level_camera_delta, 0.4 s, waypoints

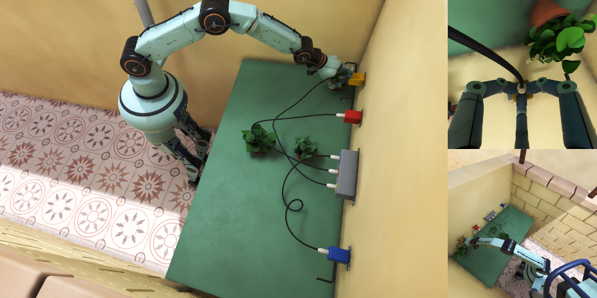R 376 893 783, 75 66 -3, 53 -57 63, 11, tips 0 -15 132, 13 6 132, -10 4 132. Base. Camera 1043, -13 87 48, 99 15 0

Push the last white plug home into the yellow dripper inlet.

R504498498500500500489t500509495i490493493m508494493 B500500500
